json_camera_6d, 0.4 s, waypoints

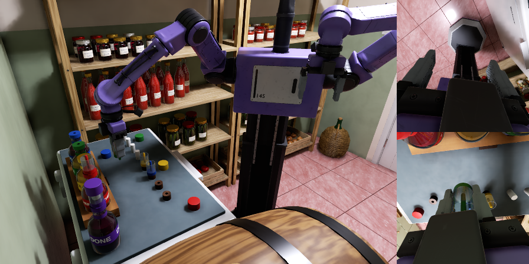R -279 65 914, 0 88 47, -59 -38 72, 35. L 375 -115 819, 0 88 47, -98 -9 16, 94. Base. Camera 1522, 0 -88 -47
{"right": {"position": [-0.279, 0.065, 0.914], "rotation": [-0.811, 0.278, -0.515, -0.585, -0.378, 0.717], "gripper": 0.035}, "left": {"position": [0.375, -0.115, 0.819], "rotation": [-0.182, 0.461, -0.868, -0.983, -0.086, 0.161], "gripper": 0.094}, "base": [0.000, 0.000, 0.000]}

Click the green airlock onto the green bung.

{"right": {"position": [-0.405, 0.002, 0.924], "rotation": [-0.846, 0.252, -0.471, -0.534, -0.396, 0.747], "gripper": 0.020}, "left": {"position": [0.374, -0.115, 0.819], "rotation": [-0.182, 0.461, -0.868, -0.983, -0.085, 0.162], "gripper": 0.094}, "base": [0.000, 0.000, 0.000]}
